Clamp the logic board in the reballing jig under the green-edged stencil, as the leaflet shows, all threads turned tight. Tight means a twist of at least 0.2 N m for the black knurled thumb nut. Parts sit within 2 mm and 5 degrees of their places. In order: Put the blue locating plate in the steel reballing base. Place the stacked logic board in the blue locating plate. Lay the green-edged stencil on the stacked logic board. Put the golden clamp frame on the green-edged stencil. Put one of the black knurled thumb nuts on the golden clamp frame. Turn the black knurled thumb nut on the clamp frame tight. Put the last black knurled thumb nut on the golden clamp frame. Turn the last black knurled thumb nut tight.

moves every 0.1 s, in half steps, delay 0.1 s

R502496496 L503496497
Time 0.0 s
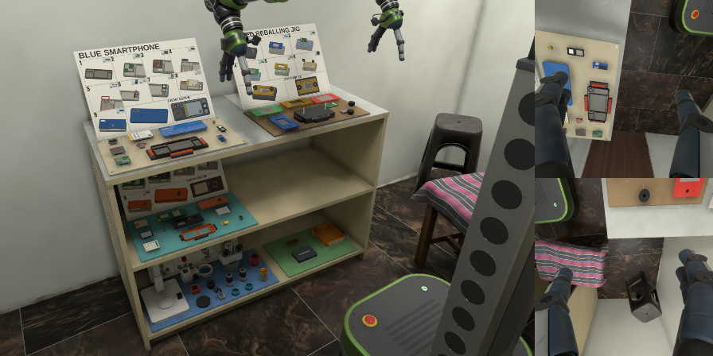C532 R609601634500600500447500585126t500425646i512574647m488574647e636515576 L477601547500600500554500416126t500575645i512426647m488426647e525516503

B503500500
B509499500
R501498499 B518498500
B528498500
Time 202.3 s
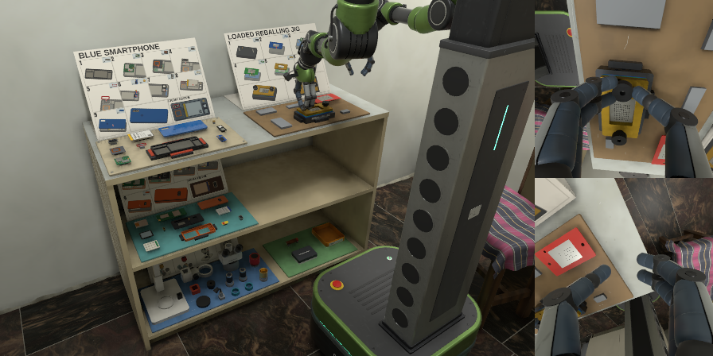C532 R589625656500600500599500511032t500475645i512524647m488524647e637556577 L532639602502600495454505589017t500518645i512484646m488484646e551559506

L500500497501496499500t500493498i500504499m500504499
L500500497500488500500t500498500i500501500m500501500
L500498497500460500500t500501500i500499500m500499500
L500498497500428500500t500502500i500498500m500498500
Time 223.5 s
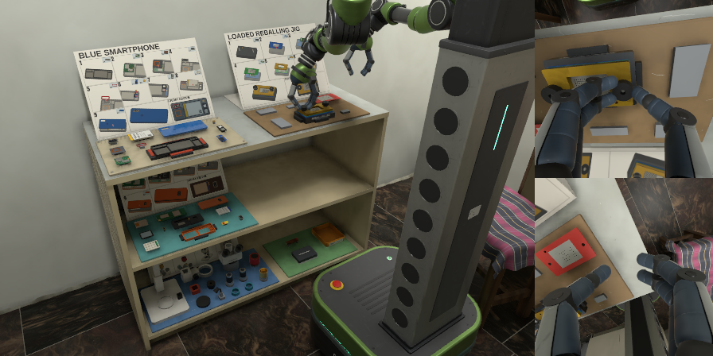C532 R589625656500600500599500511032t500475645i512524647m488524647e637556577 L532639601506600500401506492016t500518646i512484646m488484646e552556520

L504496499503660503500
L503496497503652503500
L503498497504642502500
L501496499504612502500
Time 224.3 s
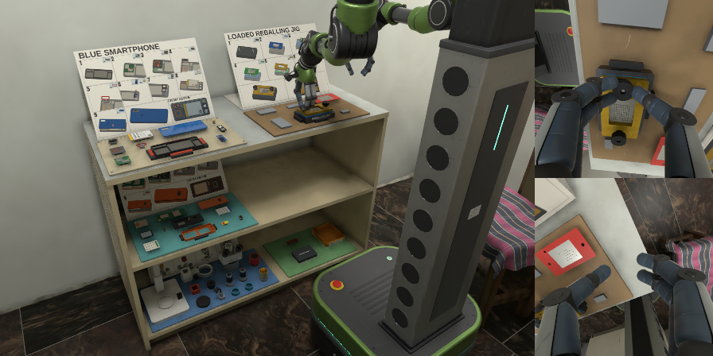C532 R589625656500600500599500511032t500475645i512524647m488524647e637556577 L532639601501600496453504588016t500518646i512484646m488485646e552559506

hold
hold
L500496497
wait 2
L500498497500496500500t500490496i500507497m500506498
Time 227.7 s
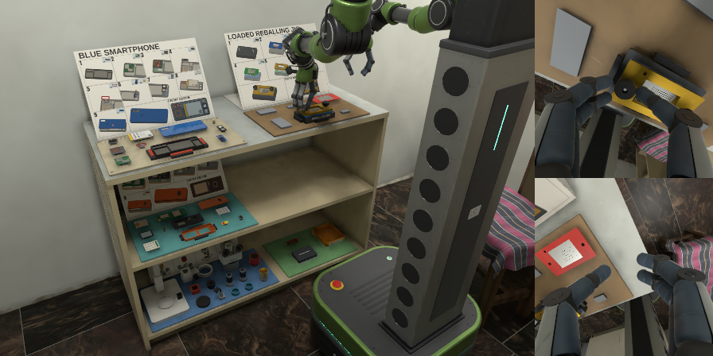C532 R589625655500600500599500511032t500475645i512524647m488524647e637556577 L532639601498600493538507592028t500523645i512478647m488478646e549559508

L501498504507430502500
hold
hold
hold
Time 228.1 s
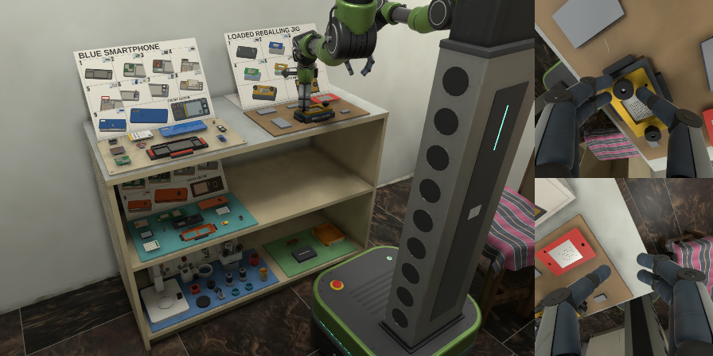C532 R589625656500600500599500511032t500475645i512524647m488524647e637556577 L532639602499600495508505600028t500523645i512478647m488478646e550559505

hold
hold
Lt500496500i500504500m500504500
L499500499t500490500i500505500m500510500
L499500499500502500500t500495500i500505500m500506500
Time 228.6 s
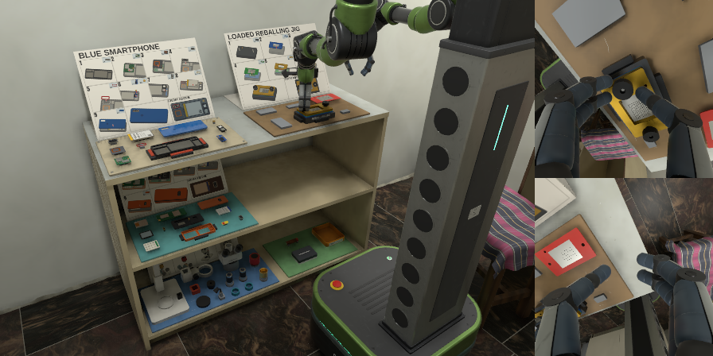C532 R589625656500600500599500511032t500475645i512524647m488524647e637556577 L533639602499600495508505600025t500521645i512480647m488480646e550559505

L499500499500506500500t500501500i500505500m500505500
L500500497500510500500t500497499i500502499m500502499
L500500497501518499500t500492497i500505498m500505498
L500500497500540500500t500487495i500507497m500507497
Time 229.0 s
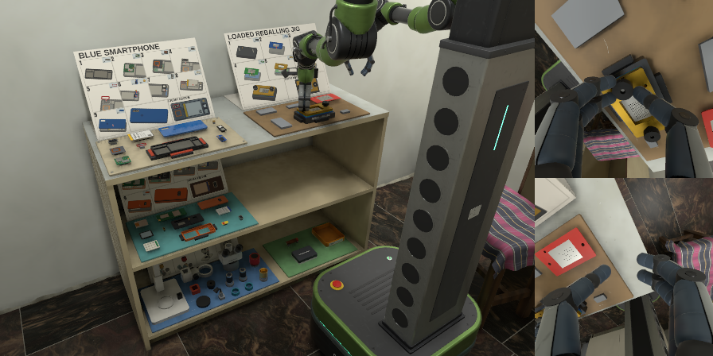C532 R589625655500600500599500511032t500475645i512524647m488524647e637556577 L532639601499600495512505599019t500519646i512482647m488484647e550559505

L500498497500566500500t500486495i500509497m500508497
L502498496500598500500i500508497
L502498496500624500500t500488496
L502498496500642497500
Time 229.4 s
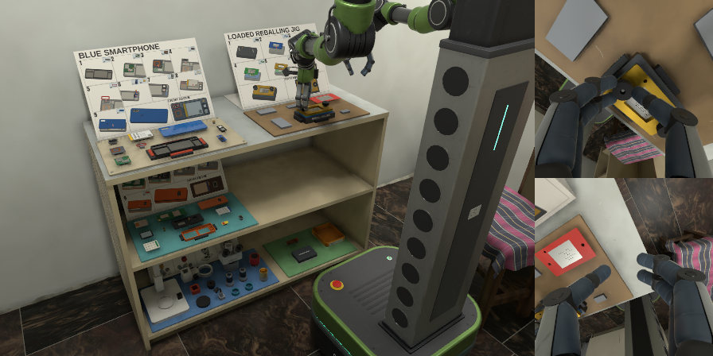C532 R589625656500600500599500511032t500475645i512524647m488524647e637556577 L533639601496600495556506582017t500518645i512483646m488485646e549559509

L502498496500650497500
L500498497500652497500
L500498497500652497500
L499498496499652499500
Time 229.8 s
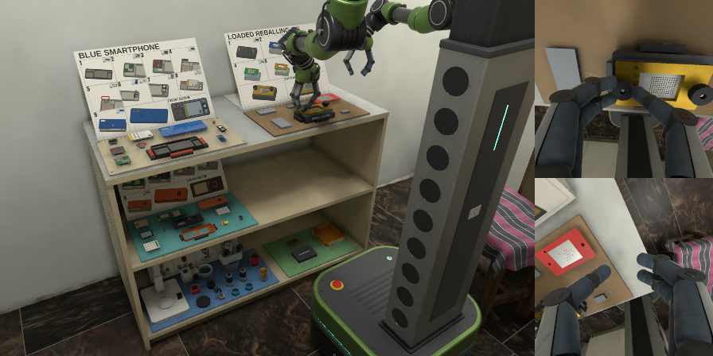C532 R589625656500600500599500511032t500475645i512524647m488524647e637556577 L533639601494600499597506524017t500518645i512483646m488485646e544556521

L499498496497652497500
L499498496496652498500
L499498496496652498500
L499498496497652500500
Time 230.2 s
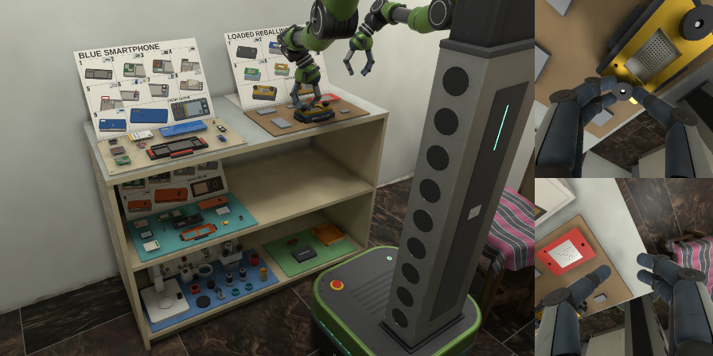C532 R589625656500600500599500511032t500475645i512524647m488524647e637556577 L533639601495600504582506443017t500518645i512483646m488485646e543551532

L497498497497652500500
L499498499497652500500
L499498499496650501500
L499498499497630503500
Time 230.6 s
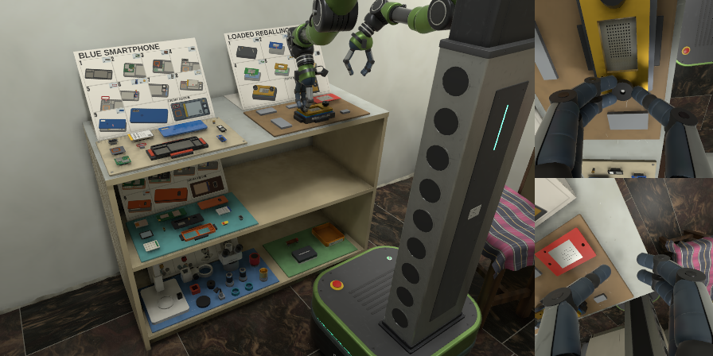C532 R589625656500600500599500511032t500475645i512524647m488524647e637556577 L532639601500600506511506401017t500518645i512483646m488485646e546549537

L499498499497602503500
L500498497499566501500
hold
hold
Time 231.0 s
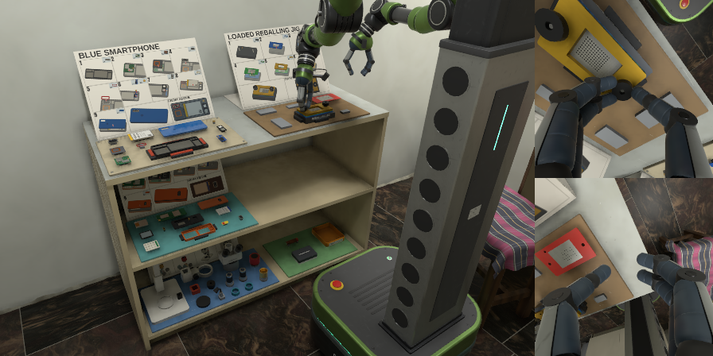C532 R589625656500600500599500511032t500475645i512524647m488524647e637556577 L532639601502600504459504409017t500517645i512483646m488484646e548550535

hold
hold
hold
Lt500480491i500514495m500515494
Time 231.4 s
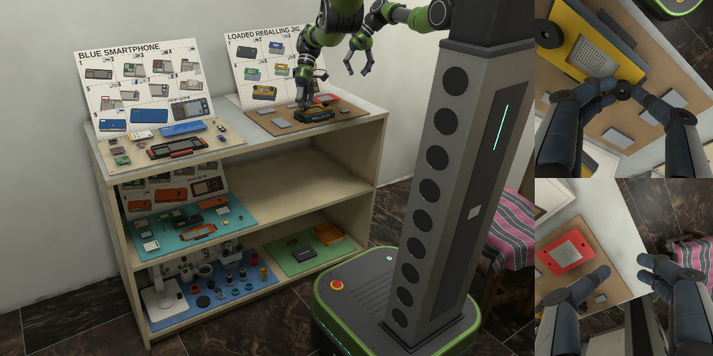C532 R589625656500600500599500511032t500475645i512524647m488524647e637556577 L532639601502600503455504411017t500517645i512483646m488484646e548550535

L501498499t500471484i500522491m500523490
L501498499501504501500t500469482i500524489m500525488
L501496499501508501500t500470483
L501496499501518501500
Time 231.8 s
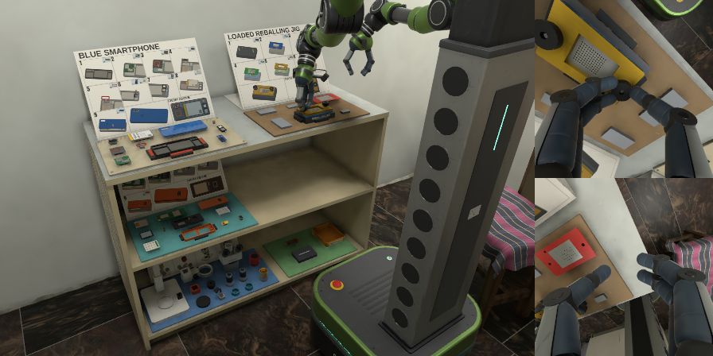C532 R589625656500600500599500511032t500475645i512524647m488524647e637556577 L532639600502600504453504412015t500516644i512484646m488484646e549551534

L500496500500528500500
L500496500500540500500
L500496500500550500500
L500496500501558501500
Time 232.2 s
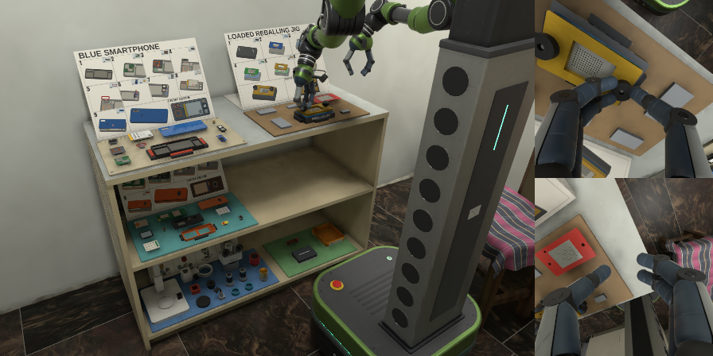C532 R589625656500600500599500511032t500475645i512524647m488524647e637556577 L532639601503600503435504424015t500516644i512484646m488484646e549552532

L500496500501562501500
L500496500501562501500
L501496501500562500500
L503496500500562500500
